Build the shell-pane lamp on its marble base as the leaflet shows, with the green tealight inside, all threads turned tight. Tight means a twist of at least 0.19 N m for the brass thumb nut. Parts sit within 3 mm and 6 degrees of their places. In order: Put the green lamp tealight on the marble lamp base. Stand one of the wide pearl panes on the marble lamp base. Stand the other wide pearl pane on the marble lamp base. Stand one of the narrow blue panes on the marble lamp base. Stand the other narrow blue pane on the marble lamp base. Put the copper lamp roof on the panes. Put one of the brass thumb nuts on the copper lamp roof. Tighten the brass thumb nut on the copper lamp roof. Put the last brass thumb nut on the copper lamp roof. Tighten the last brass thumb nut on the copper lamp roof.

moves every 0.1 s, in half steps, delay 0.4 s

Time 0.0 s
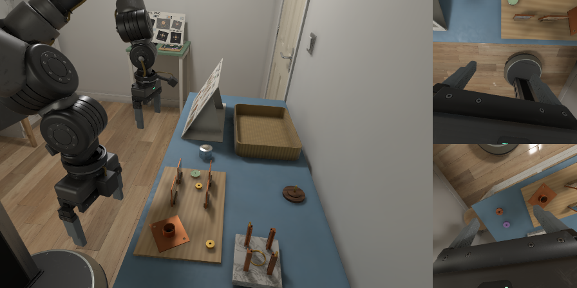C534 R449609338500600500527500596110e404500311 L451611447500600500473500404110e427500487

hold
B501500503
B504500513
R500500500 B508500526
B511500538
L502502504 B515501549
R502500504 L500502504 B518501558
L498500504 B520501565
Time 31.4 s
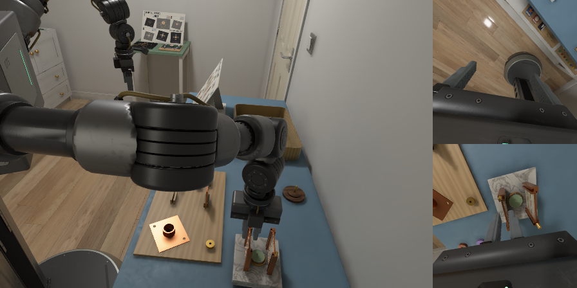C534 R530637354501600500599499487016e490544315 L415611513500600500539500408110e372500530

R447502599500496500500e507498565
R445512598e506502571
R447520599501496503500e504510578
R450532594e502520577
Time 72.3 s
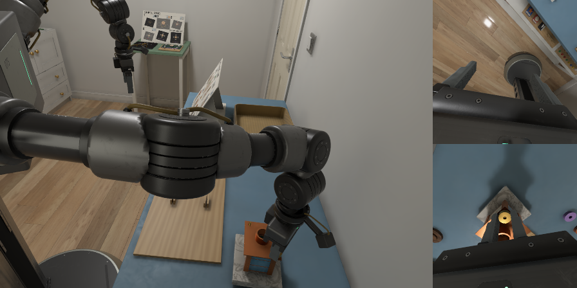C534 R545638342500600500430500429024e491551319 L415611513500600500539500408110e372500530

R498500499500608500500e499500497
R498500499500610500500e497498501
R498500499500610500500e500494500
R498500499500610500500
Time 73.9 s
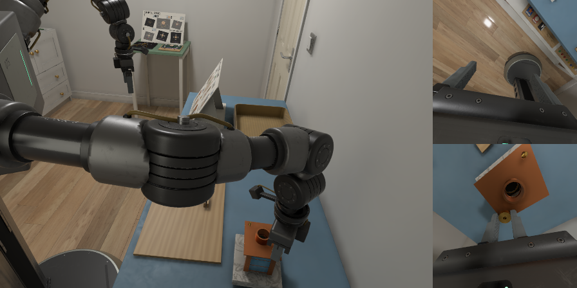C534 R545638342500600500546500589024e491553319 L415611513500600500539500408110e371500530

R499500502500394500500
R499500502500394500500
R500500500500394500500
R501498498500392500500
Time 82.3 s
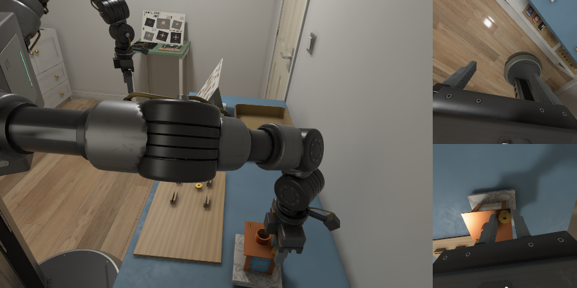C534 R545638342500600500509500400032e491546320 L415611513500600500539500408110e371500529

R500498500500392500500
R500500500500398500500e500496500
R500500500500418500500
R500500500500444500500
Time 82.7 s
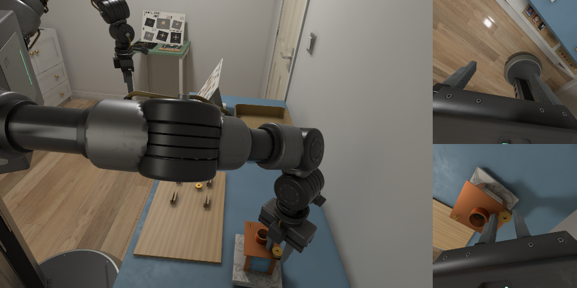C534 R545638342500600500576500435032e491546320 L415611513500600500539500408110e372500530

R500500500500470500500
hold
hold
R500498500500500500500
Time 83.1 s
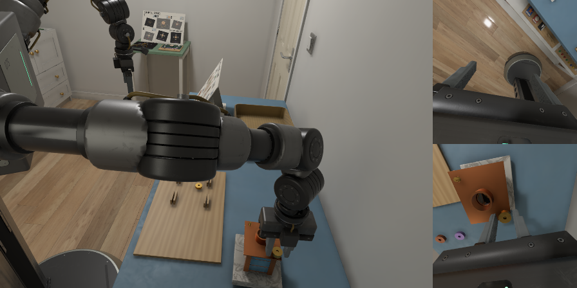C534 R545638342500600500600500500032e491546320 L415611513500600500539500408110e371500530

hold
R500500500500502500486
R500500500500512500500
R500500500500528500500
R500500500500560500500
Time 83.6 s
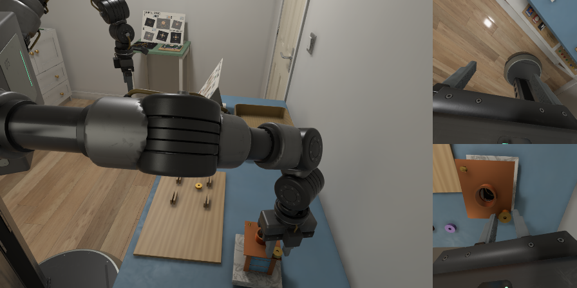C534 R545638342500600500599500514032e491545320 L415611513500600500539500408110e371500530

R500500500500588500500
R500500500500604500492
R500500500500606500500
R500500500500606500500
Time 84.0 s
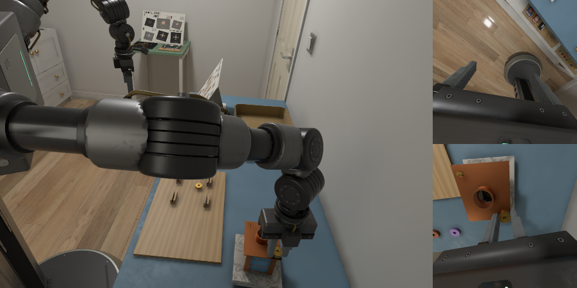C534 R545638342500600500600500499024e491546320 L415611513500600500539500408110e371500530

R500500500500604500500e500510500
R500500500500606500500
R500500500500608500500e502502497
R500500500500606500500e502496497
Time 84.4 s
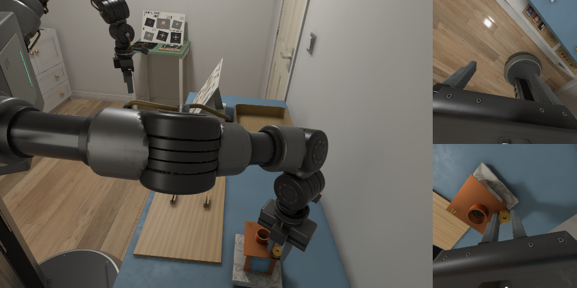C534 R545638342500600500572500431023e491550319 L415611513500600500539500408110e371500530

R500500500500606500500e503496499
R501500498500606500500e502498501
R501500498500608500500e502498497
R501500498500608500500 Le500500500
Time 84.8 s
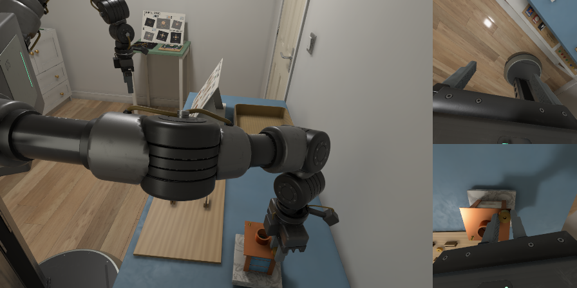C534 R545638342500600500503500400023e491551319 L415611513500600500539500408110e371500529

R501500498500606500500e500500500
R501500498500604500500
R501500498500606500500e500500500
R501500498500606500500
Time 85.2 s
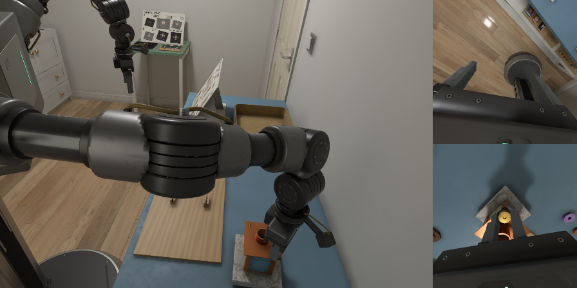C534 R545638342500600500431500427023e491551319 L415612513500600500539500408110e371500530

R499500497500606500500e500496496
R499500497500606500500e499492497
R499500497500606500500
R499500497500604500500e499502497
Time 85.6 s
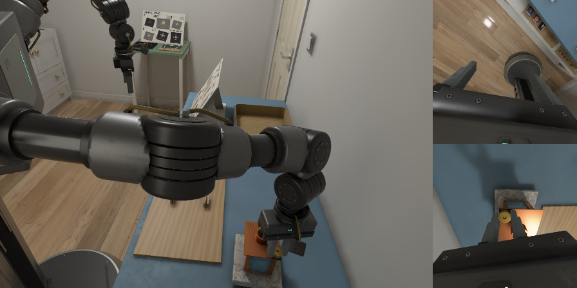C534 R545638342500600500400500496023e491551319 L415611513500600500539500408110e371500530

R498500499500606500500e498496499
R498500499500606500500
R498500499500606500500e498502499
R498500499500606500500
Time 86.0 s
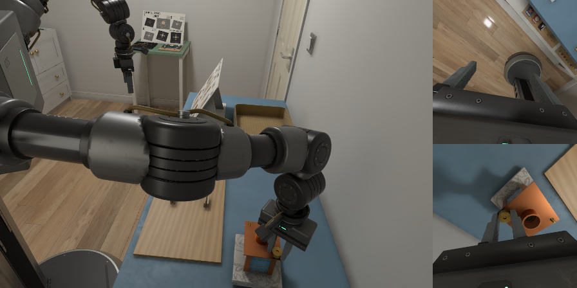C534 R545638342500600500427500568023e491551319 L415611513500600500539500408110e372500530

R498500499500602500500
R498500499502582501500
R498500499502556501510
R498500499500520500508
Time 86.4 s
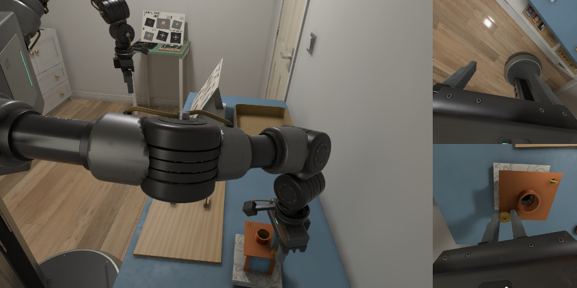C534 R545638342501600500495500600023e491552319 L415611513500600500539500408110e371500530

R498500499500482500500e503490499
R500498500500438500500
R501498503500406500500e502468501
R499500502500392500500
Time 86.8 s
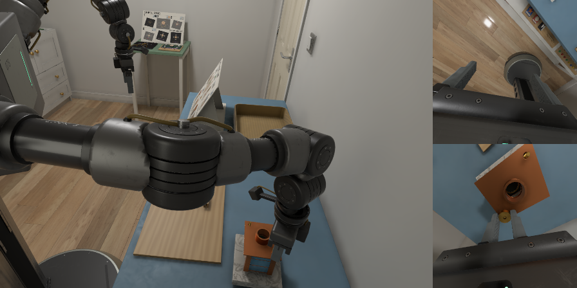C534 R545638342500600500546500589029e491554319 L415611513500600500539500408110e371500529

R498498499500386500500
R500498500500386500500
R500500500500390500500
R500500500500390500500e500494500
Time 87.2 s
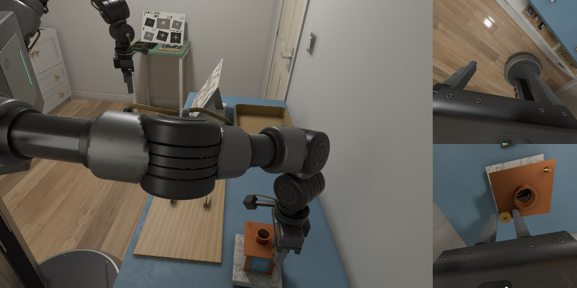C534 R545638342500600500498500600031e491551319 L415612513500600500539500408110e372500530

R500500500500388500500
R500500500500388500500e501500498
R500498500500386500500e501504498
R499500497498388499500
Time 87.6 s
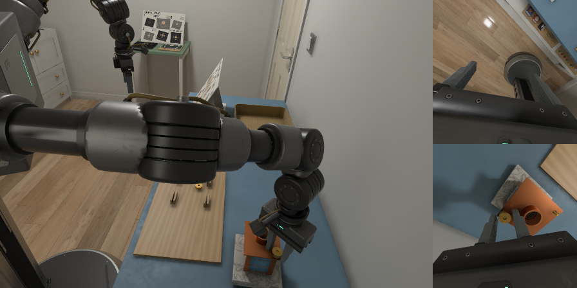C534 R545638342500600500425500566031e491547320 L415611513500600500539500408110e371500529

R501500498498388499500e500498500
R500500500500388500500e501504498
R499502502500388500500
R500500500500388500500e500498500
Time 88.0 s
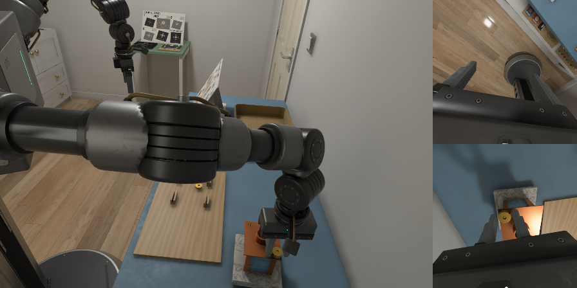C534 R545638342500600500401500489031e491547320 L415611513500600500539500408110e372500530

R500498500500388500500
R500498500500390500500e500502496
R500498500501388498500e500506493
R498502499500388500500
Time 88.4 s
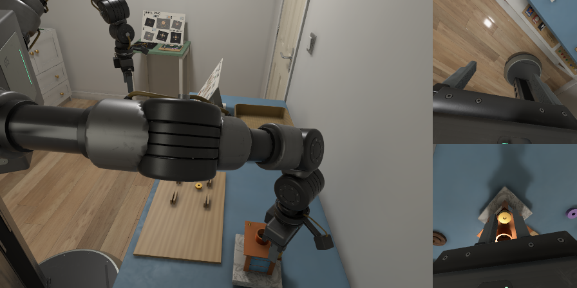C534 R545638342500600500441500419031e491546320 L415611513500600500539500408110e372499530

R501500498500388500500e500498500
R500500500500388500500e500502500
R500500500500386500500e501506498
R500498500500388500500
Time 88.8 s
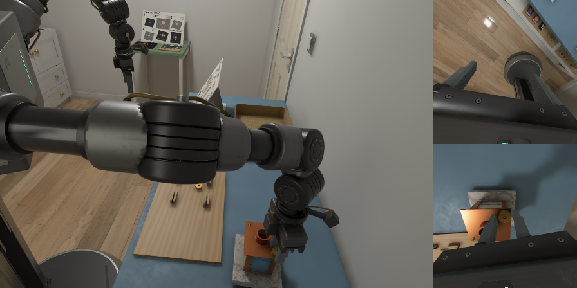C534 R545638342500600501519500402031e491547320 L415611513500600500539500408110e372500530

R500500500500392500500e501500498
R499500502500416500500
R498500499500440500500
R500498500500470500500e500498496
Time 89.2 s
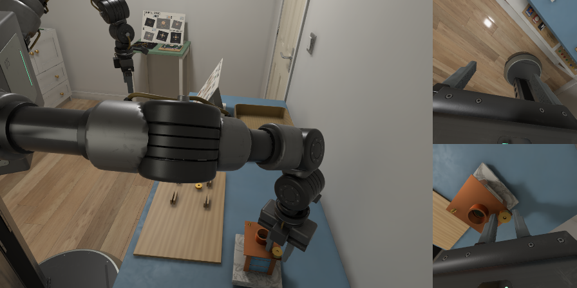C534 R545638342500600500585500448031e491547320 L415611513500600500539500408110e371500530

R500500500500490500500
hold
hold
R500500500500512500487
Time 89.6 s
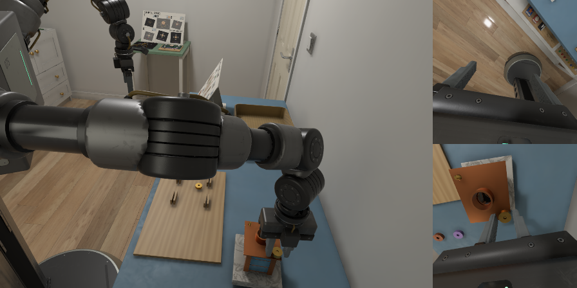C534 R545638342500600500600500501031e491546320 L415611513500600500539500408110e372500530

R500502500500530500500
R500502500500562500500
R500500500500588500500
R500500500500602500500
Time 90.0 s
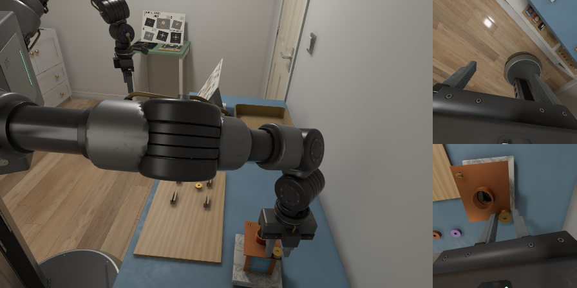C534 R545638342500600500600500502031e491546320 L415611513500600500539500408110e372500530

R500500500500606500500
R500500500500608500492e502510497
R500500500500606500500
R500500500500606500500e500500500
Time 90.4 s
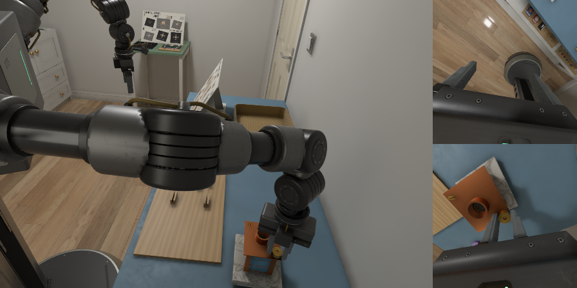C534 R545639342500600500589500454024e491549320 L415611513500600500539500408110e372500530

R500500500500606500500
R500500500500604500500e500500500
R500500500500606500500e500496500
R500500500500606500500
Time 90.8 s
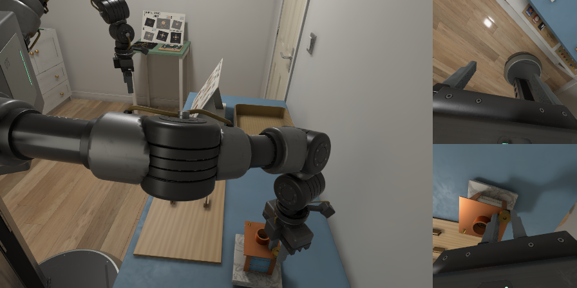C534 R545639342500600500529500404024e491552319 L415611513500600500539500408110e371500530

R500500500500604500500e501500498
R500500500500606500500e499494502
R500500500500606500500
R500498500500606500500e500500500
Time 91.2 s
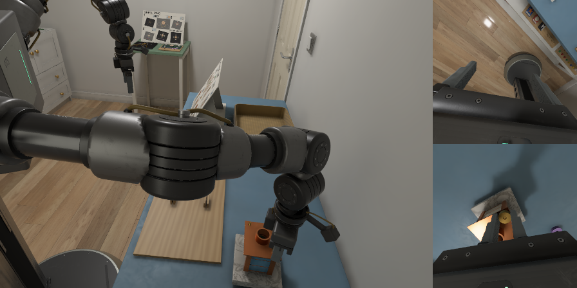C534 R545639342500600500454500411024e491551319 L415611513500600500539500408110e372500530

R500498500500606500500e501496498
R498498499500606500500
R498498499500606500500e502500497
R498498499500604500500
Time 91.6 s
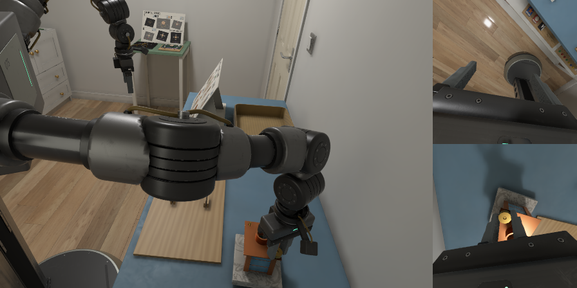C534 R545639342500600500409500460024e491552319 L415611513500600500539500408110e371500529

R498498499500606500500e503496499
R498498499500606500500e499494502
R500498500500602500500
R500498500500584500500e502498497
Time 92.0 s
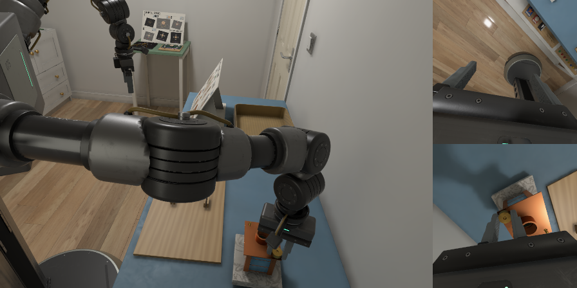C534 R545639342500600500410500544024e491552319 L415611513500600500539500408110e371500529

R498498499500560500500 Le500500500
R498498499500532500500
hold
hold
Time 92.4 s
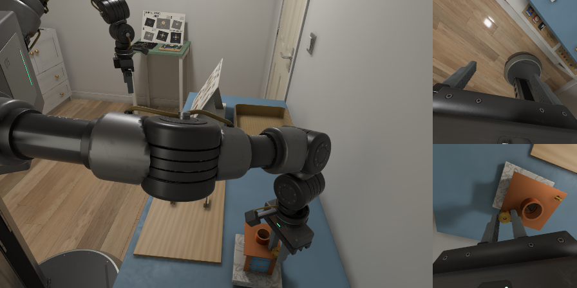C534 R545639342500600500464500593024e491552319 L415611513500600500539500408110e372500530

hold
hold
hold
hold
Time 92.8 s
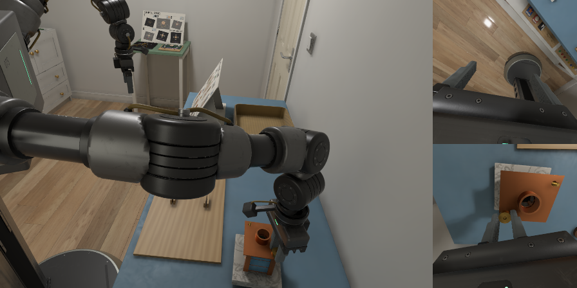C534 R545639342500600500483500599024e491551319 L415611513500600500539500408110e372500530

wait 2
R500498500500512500500
R500498500500524500500
R500498500500534500500
R500498500500538500500
R500498500500534500500e502494497
R500498500500526500500 Le500500500
R498498499500516500500
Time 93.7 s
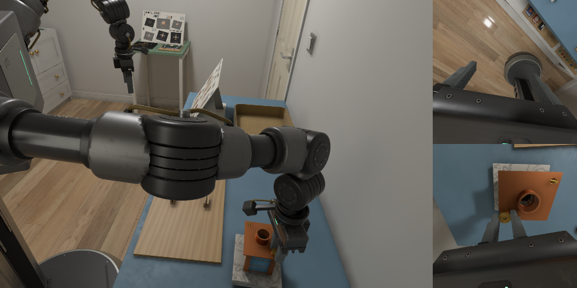C534 R545639342500600500491500600024e491551319 L415611513500600500539500408110e372500530

R500498500
hold
hold
R500498500500500500510
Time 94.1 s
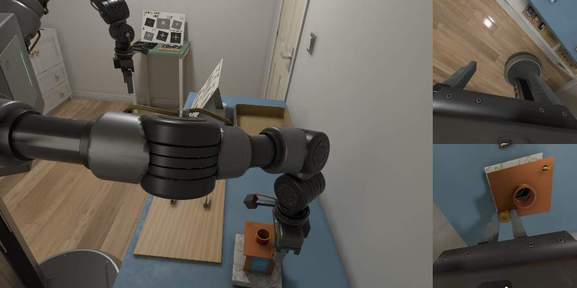C534 R545639342500600500513500599024e491551319 L415611513500600500539500408110e371500529

R500498500500500500507
hold
hold
R498496499
R500482500
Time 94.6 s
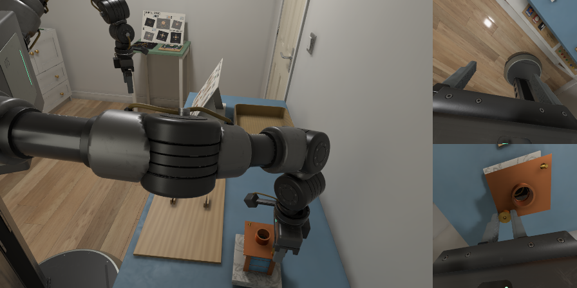C534 R545639342500600500516500599024e491551319 L415611513500600500539500408110e372500530

R499466502
R497458505500496500500
R491458511500486500500e496462495
R481468528500466500500
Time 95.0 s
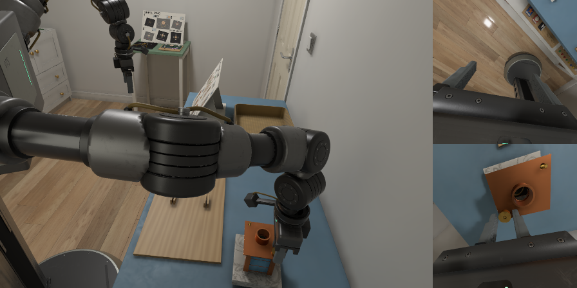C534 R545638342500600500516500599031e491550319 L415611513500600500539500408110e372500530

R470482545500446500500
R462494561500428500500
R455502573500414500500
R450506577500408500500e502482524
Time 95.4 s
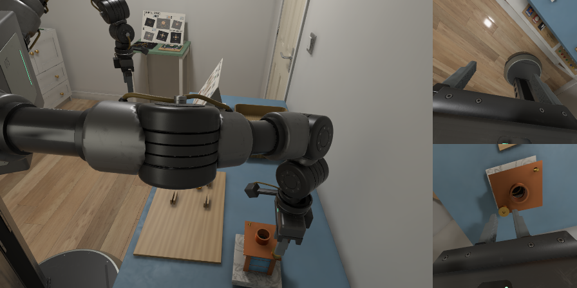C534 R545630343500600500512500599031e491545318 L415611513500600500539500408110e372500530

R450510577500406500511e502482532
R449514579500406500500e504490540
R450516577500406500500e503492544
R450520577499406502500e502492550
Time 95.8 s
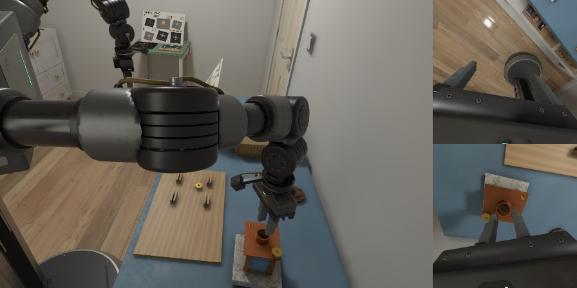C534 R537628355501600500462500593031e491540320 L415611513500600500539500408110e372500530

R450520577499406502500e502496555
R449522579502406501500e501498557
R450524577502406501500
R451526576500408500500e499514563
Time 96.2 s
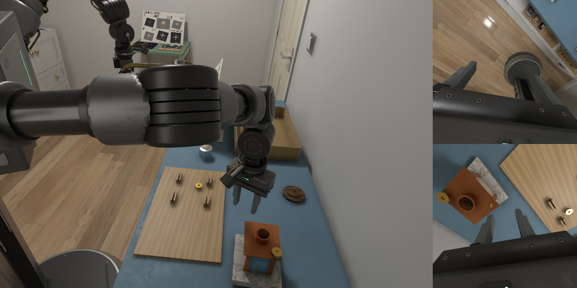C534 R526631372501600500411501546042e491538328 L415611513500600500539500408110e372500530

R452528578500408500500
R451532580500406500500
R452532578500406500500
R450536577500406500500e488526570
